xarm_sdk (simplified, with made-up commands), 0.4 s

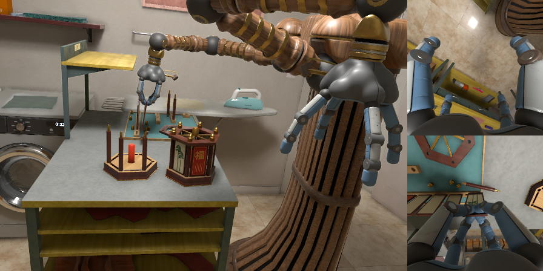R 713 -219 184, 14 2 -99, 60 79 10, 5, tips 0 -13 176, 12 -2 176, -1 12 176, -12 2 176. L 202 655 340, 0 0 -100, 0 -100 0, 195, tips 0 110 179, 110 0 179, 0 -110 179, -110 0 179. Base. Camera 512 1218 544, -6 -94 -33, -99 2 10
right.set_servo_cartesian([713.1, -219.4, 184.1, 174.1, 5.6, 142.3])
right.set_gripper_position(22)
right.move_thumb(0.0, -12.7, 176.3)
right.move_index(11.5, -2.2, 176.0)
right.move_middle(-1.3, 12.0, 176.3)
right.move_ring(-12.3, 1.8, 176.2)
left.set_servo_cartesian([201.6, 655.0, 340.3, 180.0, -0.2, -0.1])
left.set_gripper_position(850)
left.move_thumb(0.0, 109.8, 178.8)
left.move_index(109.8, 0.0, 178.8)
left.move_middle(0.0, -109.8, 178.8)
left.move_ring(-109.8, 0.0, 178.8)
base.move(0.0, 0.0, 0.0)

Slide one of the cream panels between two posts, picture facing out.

right.set_servo_cartesian([688.1, -171.8, 249.4, 173.5, 3.7, 128.3])
right.set_gripper_position(0)
right.move_thumb(0.0, 9.5, 160.6)
right.move_index(-18.5, 3.8, 154.0)
right.move_middle(1.8, -19.3, 152.3)
right.move_ring(19.7, -5.3, 152.3)
left.set_servo_cartesian([201.8, 655.2, 340.2, 180.0, -0.2, -0.1])
base.move(0.0, 0.1, 0.0)
